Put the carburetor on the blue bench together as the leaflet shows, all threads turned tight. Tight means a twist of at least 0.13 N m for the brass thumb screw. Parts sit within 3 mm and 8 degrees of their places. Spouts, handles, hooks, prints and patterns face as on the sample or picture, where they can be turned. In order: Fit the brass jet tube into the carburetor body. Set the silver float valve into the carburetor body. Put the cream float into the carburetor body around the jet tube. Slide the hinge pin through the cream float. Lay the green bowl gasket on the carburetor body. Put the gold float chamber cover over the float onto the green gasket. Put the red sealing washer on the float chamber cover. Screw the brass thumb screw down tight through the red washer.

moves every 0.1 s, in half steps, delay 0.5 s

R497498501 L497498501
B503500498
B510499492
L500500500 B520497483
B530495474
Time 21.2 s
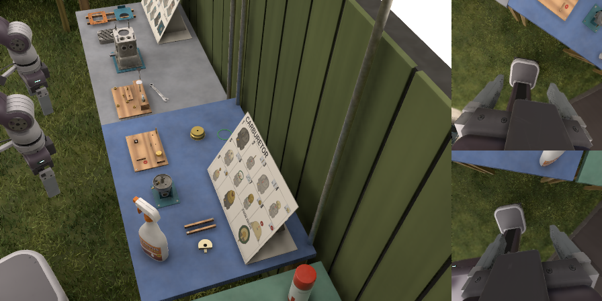C549 R399742425500600500560500420094e342647411 L374749505499600500560501420094e316657492

B540494467
B548493461
B554492455
B559490450
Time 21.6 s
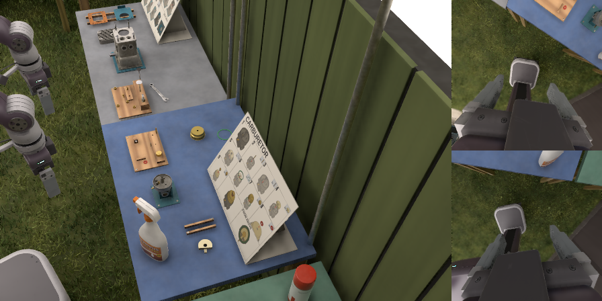C549 R401742425501600500558500418094e345647412 L378748504499600500558500419094e321657494

B563489447
B565489445
B565489445
B563490447
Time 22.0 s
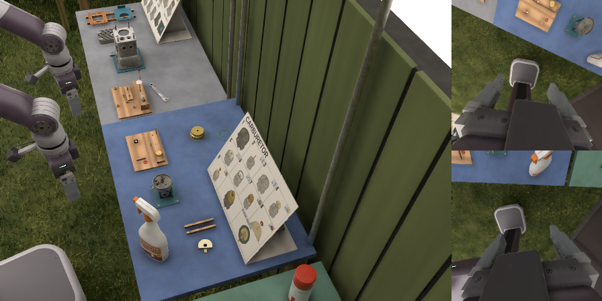C549 R417742422501600500548500412094e360647415 L404748504499600500548501412094e345657500

R496498498 B560490449
B556491452
B550492458
B544493464
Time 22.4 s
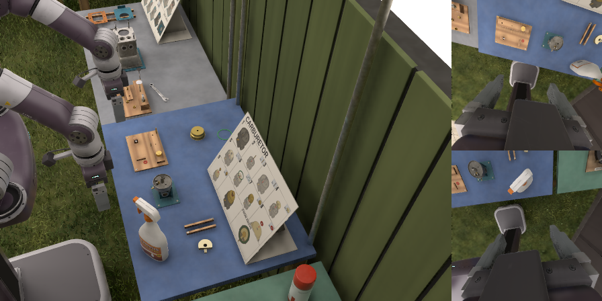C549 R439742415500600500533500405094e381647417 L440749497499600500533501406094e381657503

B535495470
B526497478
B516498487
hold
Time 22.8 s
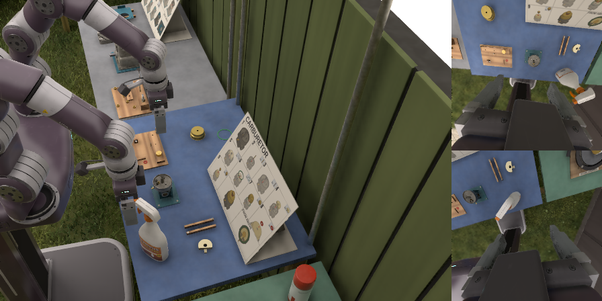C549 R457742405500600500519500402094e399647416 L469749487499600500519501402094e411657501

hold
hold
hold
hold
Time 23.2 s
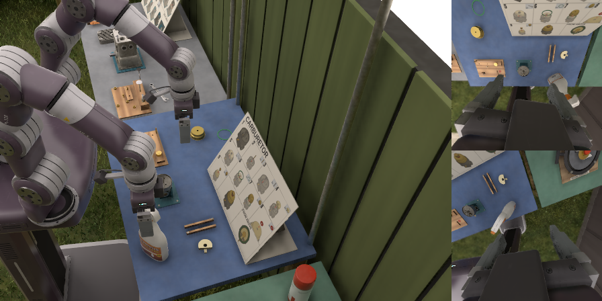C549 R465742399500600500512500401094e408647415 L483749480499600501512501401094e426656498

hold
hold
hold
L495500504500500500460
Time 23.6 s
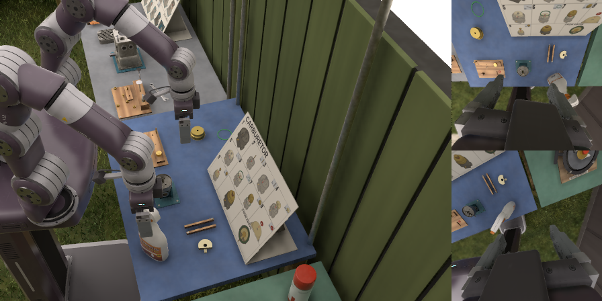C549 R464742399501600500512500401094e408647415 L482748480499600501512501401094e426657498

L492510514500500500460
L487524527500498500460
L478542547500496500471
L471556564500496500500
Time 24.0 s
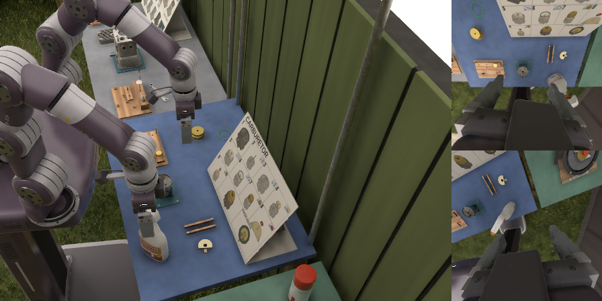C549 R465742399500600500512500401094e409647414 L483749480499600501512501401094e426657498

L469562572501494498500
L467566576501494498500
L467566576501494498500
L467566576501494498500
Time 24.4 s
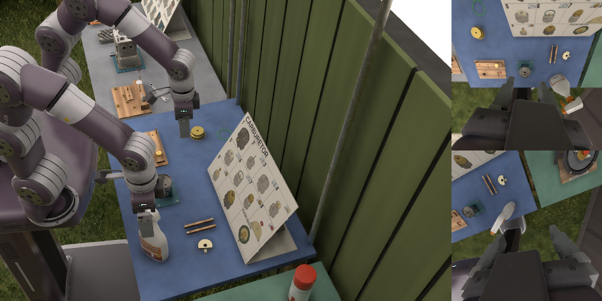C549 R465742399500600500512500401094e409647414 L480754486498600500514501401026e427657500

L466568577501494498500
L465568576
L466568577503496499500
L466568577502494501500
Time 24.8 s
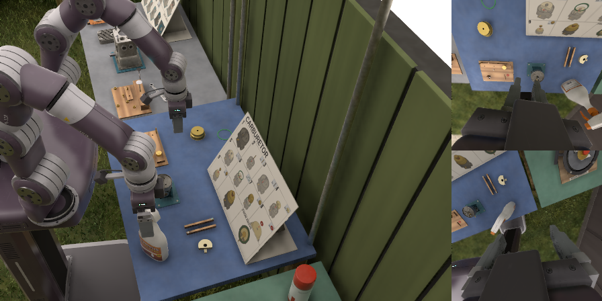C549 R465742399500600500512500401094e409647414 L474769502499600500518500402026e429659506

L466568577500494500500
L466568577501494498500
L466568577503494499500
L467568576503494499500
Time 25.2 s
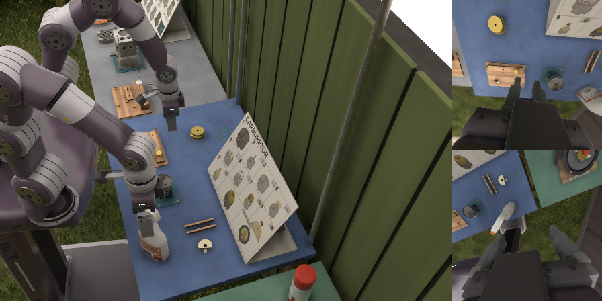C549 R465742399500600500512500401094e409647414 L467784518500600500521500402026e435665515

L468568574503494499500
L469564572503496499500
L471556561503496499500
L478548547
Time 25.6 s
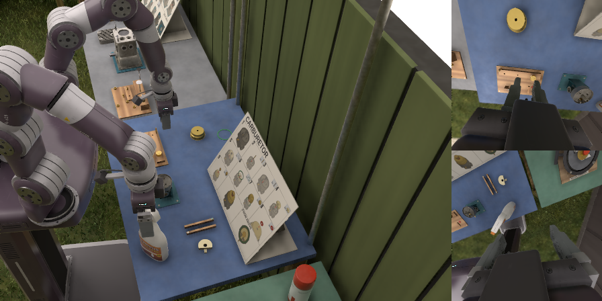C549 R465742399500600500512500401094e409647414 L460799534499600499526499403026e441675528

L487536527501498498500
L496524511501498498500
L499512502
hold
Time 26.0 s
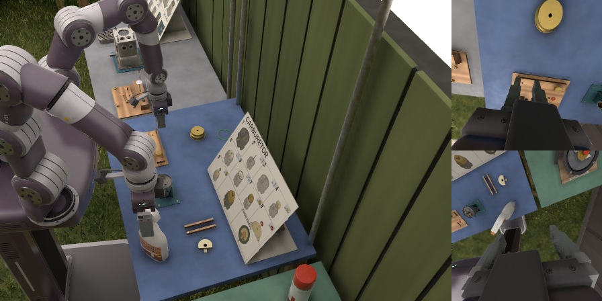C549 R465742400500600500512500401094e409647414 L454813549500600499529499404026e443687542

hold
hold
hold
hold
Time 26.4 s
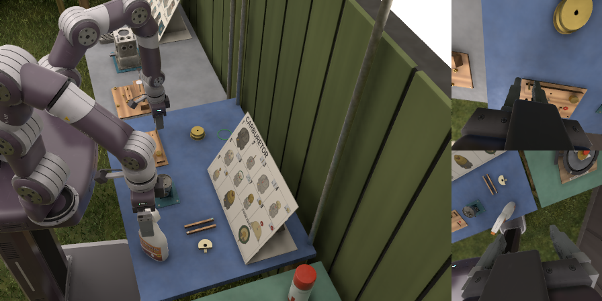C549 R465742400500600500512500401094e409647414 L452819553500600500530500405026e444693547

hold
L498496499
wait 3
L498502495
L497504489
Re502500501 L495504488e494506490
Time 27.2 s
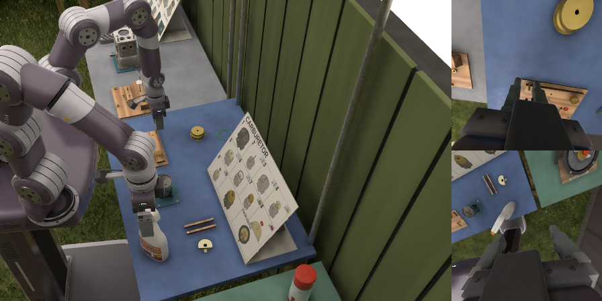C549 R465742400500600500512500401094e409647414 L452819553500600500530500405026e444692546

L495502488
hold
L498500499
L500500500500500500480
hold
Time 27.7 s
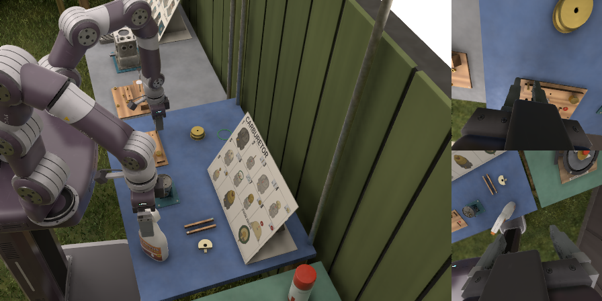C549 R465742400500600500512500401094e409647414 L452819551500600500530500405026e443693545

L498498499
L498498499500500500497
hold
hold
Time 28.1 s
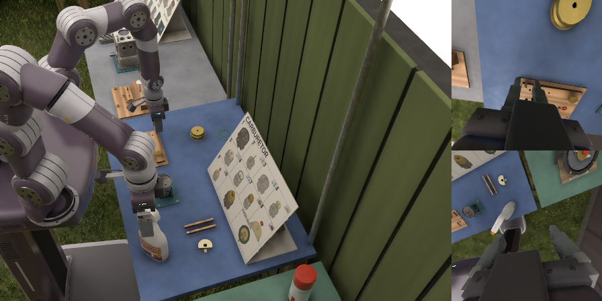C549 R465742400500600500512500401094e409647414 L452820550500600500530500405026e443694544

L497496501500500500508
L497480501
Re498500499 L498460495e496462495
Re500502500 L504440477e498442478
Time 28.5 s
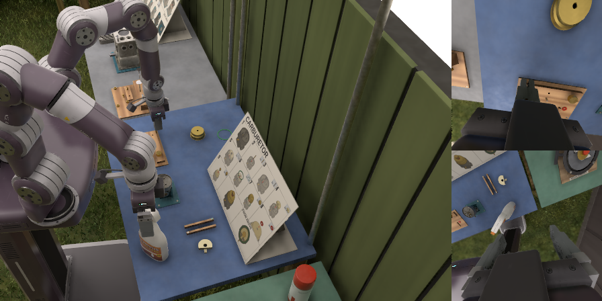C549 R465742400500600500512500401094e409647414 L452820550500600500530500405003e443694544

Re500504500 L506430455e497434460
L511442426e501446436
Re500502500 L516460404e511462422
L520468394e515472415
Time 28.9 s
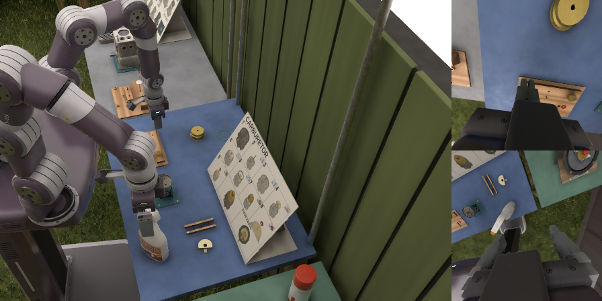C549 R465742400500600500512500401094e409647414 L452816550500600500530500405004e442689544

Re503498499 L519470392e513472414
Re500502500 L519472392498500499500e507474413
L519472392
L518472393
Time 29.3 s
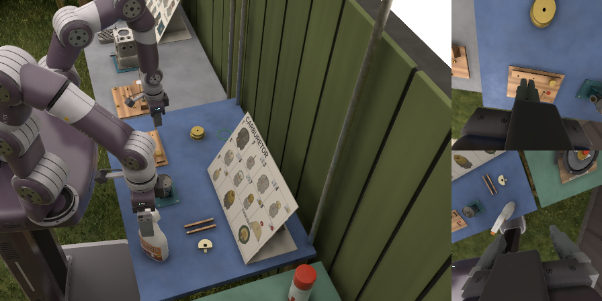C549 R465742400500600500512500401094e408648415 L454804536501600500530500405004e443678531

L519472392499500502500
L517478391
L515484394
L514490409
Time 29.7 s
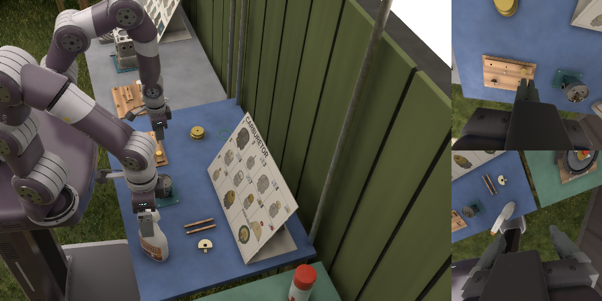C549 R465742399500600500512500401094e408648415 L458798513501600500531500405004e445672513

L510496428
L506506455
L502514480
L498512495
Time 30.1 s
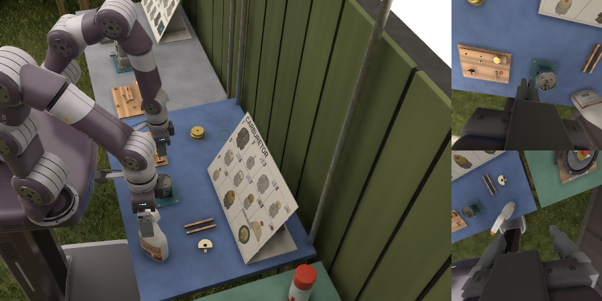C549 R465742399500600500512500401094e408648415 L462794494500600501531501405004e443670499

hold
hold
hold
hold
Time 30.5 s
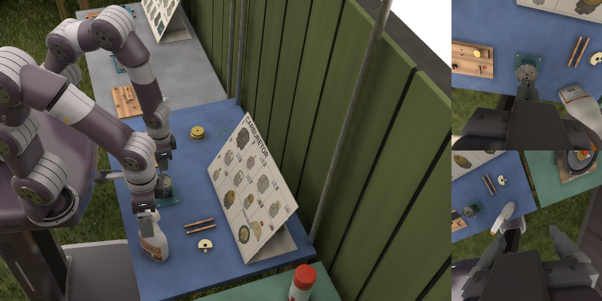C549 R465742399500600500512500401094e408648415 L464794481500600501530501405004e442671490

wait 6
L498502504
L500506504499500502500
L501508503
L501510503499500502500
L499510502
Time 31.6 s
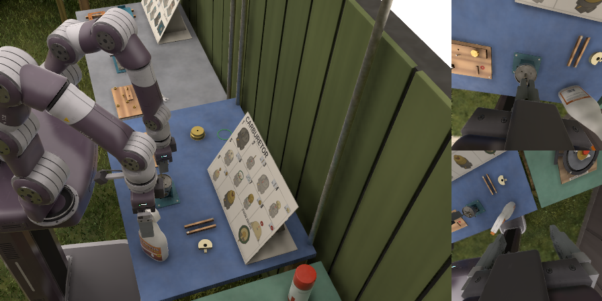C549 R465742399500600500512500401094e408648415 L464795480500600500531500405004e442672489

L499510502
L499510502
L497510501
L497510501
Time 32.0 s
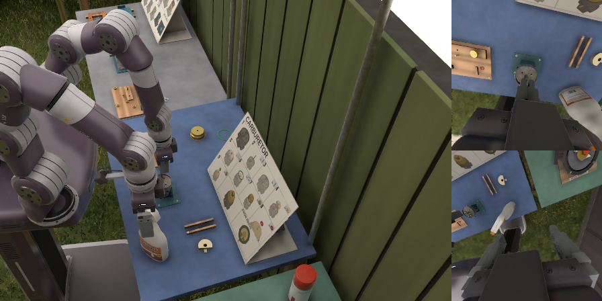C549 R465742399500600500512500401094e408648415 L464797481499600500530500405004e444674489

L497510501
L499510502
L499510502
L497510501
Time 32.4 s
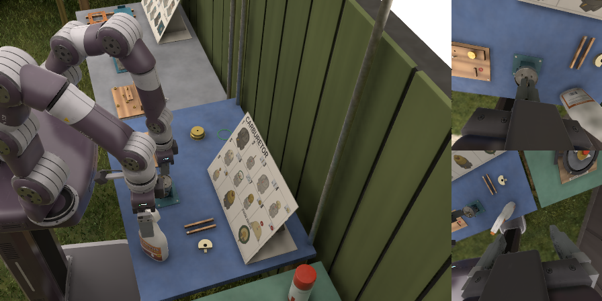C549 R465742399500600500512500401094e408648415 L464799481499600500530500405004e445675489

L497512501
L499508502500500500512
hold
hold
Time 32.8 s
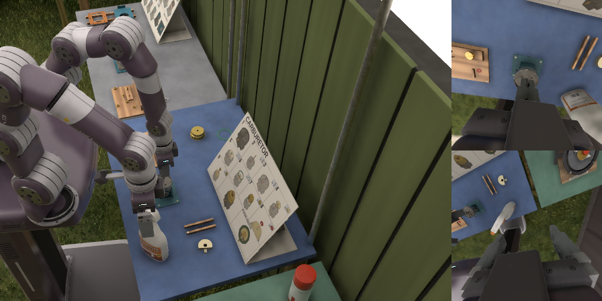C549 R465742399500600500512500401094e408648415 L464802481499600499530500405004e447678488

hold
hold
hold
hold
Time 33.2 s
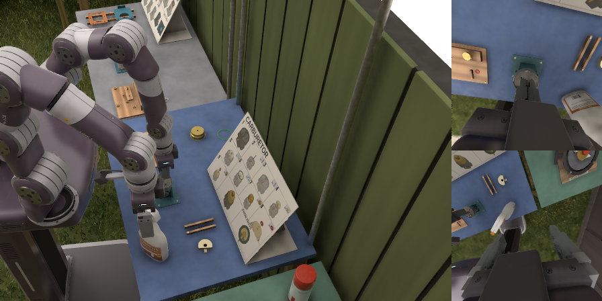C549 R465742399500600500512500401094e408648415 L464804481499600500530500405016e448679488

hold
L497482501
L496468507
L485476535
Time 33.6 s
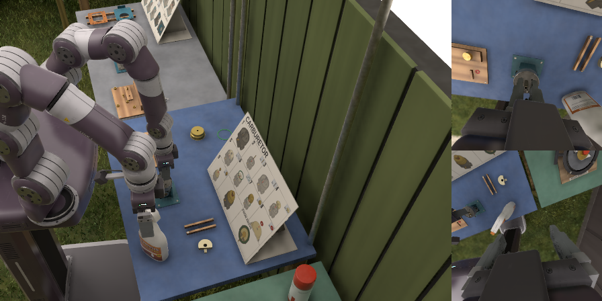C549 R465742399500600500512500401094e408648415 L464804481499600500530500405016e448679488

L472494567
L466506586
L465512593503500499500
L462518593
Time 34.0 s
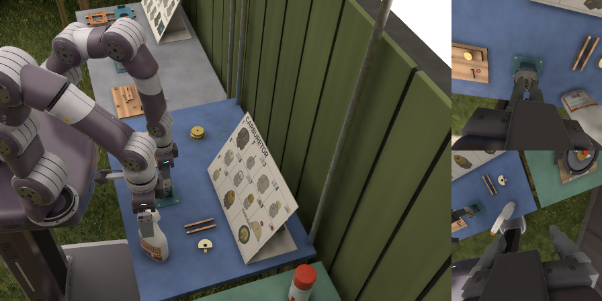C549 R465742399500600500512500401094e408648415 L464800482499600500530500405016e446676489

L461526591501500498508
Re500502500 L462534589e525530580
L466538586
L467538585
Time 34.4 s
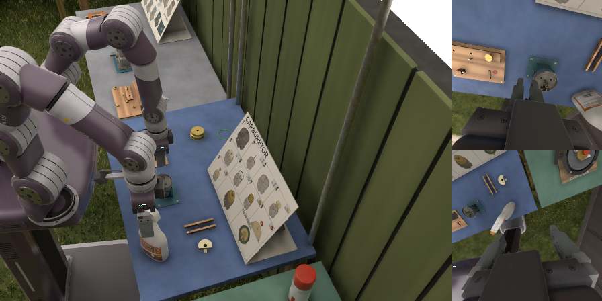C549 R465742399500600500512500401094e408648415 L458801498499600500530500405016e446675500

L468536578
L471534564
L478532547
L488528525503500499500
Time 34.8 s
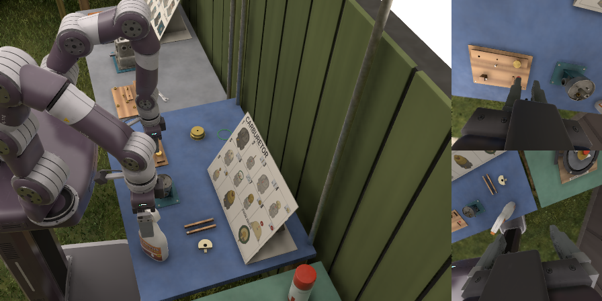C549 R465742399500600500512500401094e408648415 L451808517500600499530499405024e451681518

L495520509
L497510501
hold
hold
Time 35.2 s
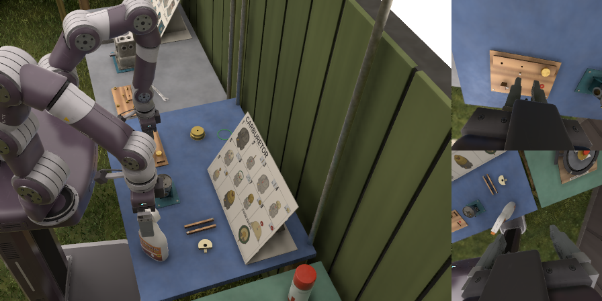C549 R465742400500600500512500401094e408648415 L445815531500600499530499405024e451689534

hold
hold
L497508501
L495518504
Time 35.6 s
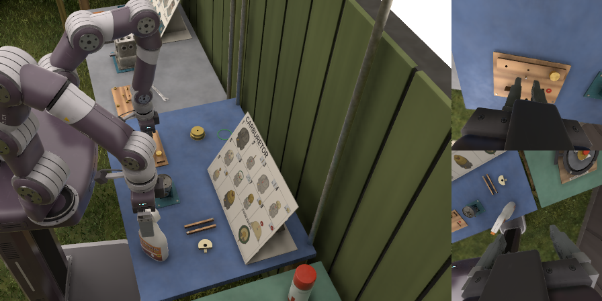C549 R465742399500600500512500401094e408648415 L445818532500600499530499405024e452692535

L496520503
L497516501501500498476
L498508499
hold
hold
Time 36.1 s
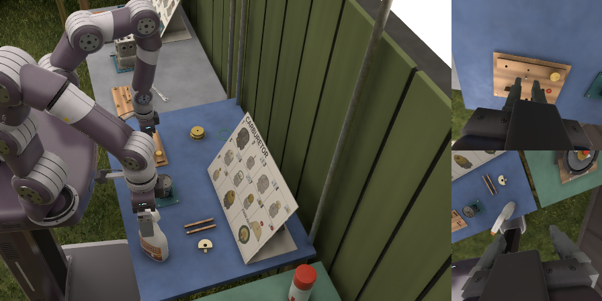C549 R465742399500600500512500401094e408648415 L444820532500600500530500405024e452694536

R500502500500498500469 L498496499
R511512506500490500500 L498480499
R524528511500478500500 L499460497
R540550518500464500500 L505438482
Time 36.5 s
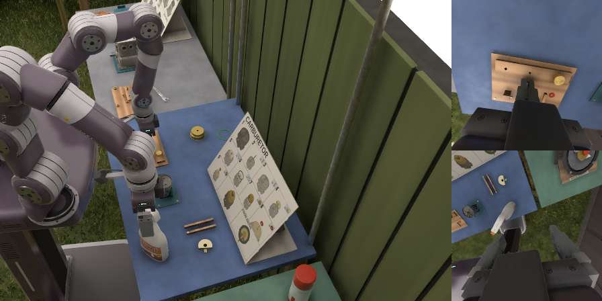C549 R465742400500600500512500401094e408648415 L444823532501600500531500405003e453697536

R555566524501452498500 L510424462
R562576528501444498500 L514432433
R561580529501442498500 L520448410
R557584534501444498500 L521456400497500501500
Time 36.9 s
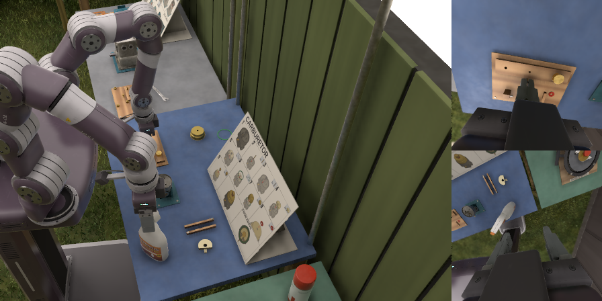C549 R467744400500600500517500401063e412648414 L444820532501600500531500405003e451692535

R550588537501448498500 L522460398
R540590540501452498500 L522466398
R531592542502456496500 L523474396e471482420
R526594544502458496500 L524484394
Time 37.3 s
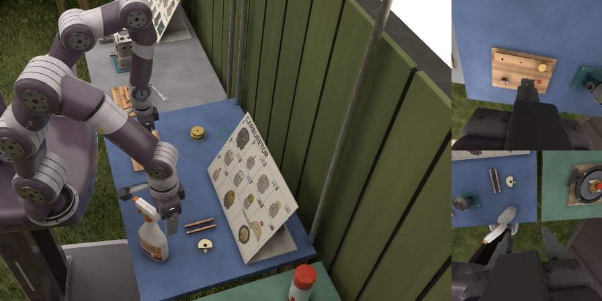C549 R477757405500600500546500411063e427652413 L446807524501600501530500405003e448680524

R523596545501460498500e583558528 L525492397500500500500e484498459
R523596545501460498500 L519512417
R524596543501460498500 L511530442
R521592541502462496500 L506532469
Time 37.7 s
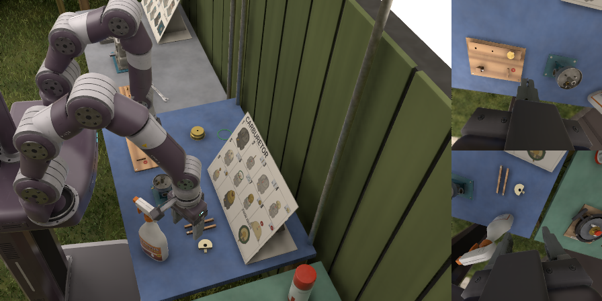C549 R489779413499600500580501439063e450667416 L452798500501600500531500405003e443671499

R516584536502462496500 L500526488
R511572526501462498500 L496514498
R505560516501462498500
R502544508501470498500
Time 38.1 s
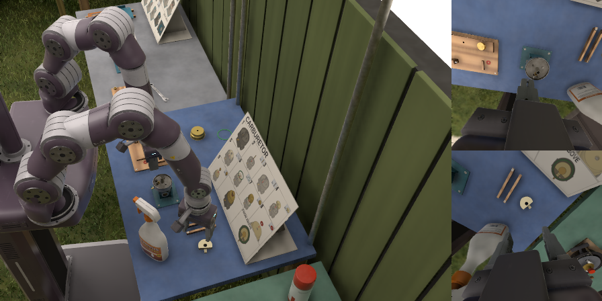C549 R494797422499600500593501463063e463678420 L456798483500600501531501405003e441673489

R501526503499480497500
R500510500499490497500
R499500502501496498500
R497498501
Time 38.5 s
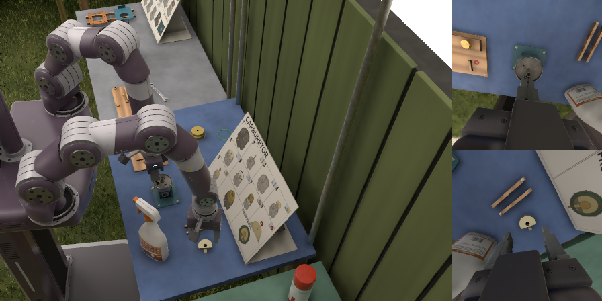C549 R498817429499600500600501494063e473697426 L457804479500600500531500405003e443678485

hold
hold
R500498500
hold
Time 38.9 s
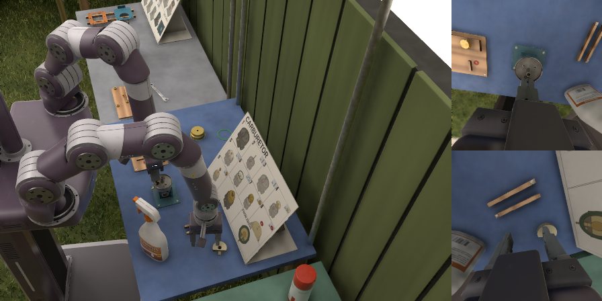C549 R499822430500600500600500507063e474700427 L457804479500600500531500405003e443678485

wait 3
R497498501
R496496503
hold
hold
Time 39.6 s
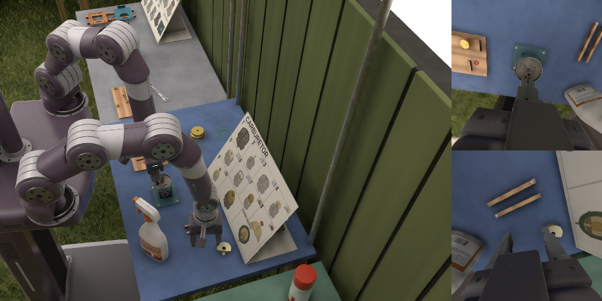C549 R499822430500600500600500507063e474700427 L457804479500600500531500405003e443678485

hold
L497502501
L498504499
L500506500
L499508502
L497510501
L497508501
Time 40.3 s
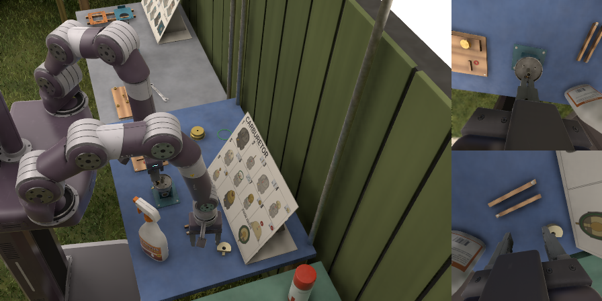C549 R498822430500600500600500507063e474700427 L457804479500600500531500405003e443678485

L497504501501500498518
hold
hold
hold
